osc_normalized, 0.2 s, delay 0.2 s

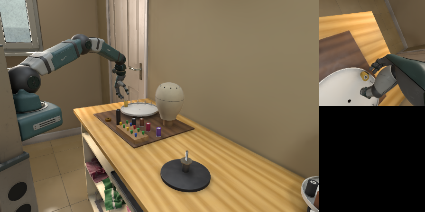R 722 19 918, -2 -59 -81, 20 79 -58, 57, tips 15 11 124, 24 83 125, 6 83 125. Camera -417 -800 1308, 85 42 -32, 45 -89 3

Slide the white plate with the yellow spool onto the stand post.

[0.003, 0.002, -0.068, -0.005, 0.057, 0.137, -0.19, 0.000, 0.000, 0.000, 0.000, 0.000, 0.000, 0.000, 0.000, 0.000]
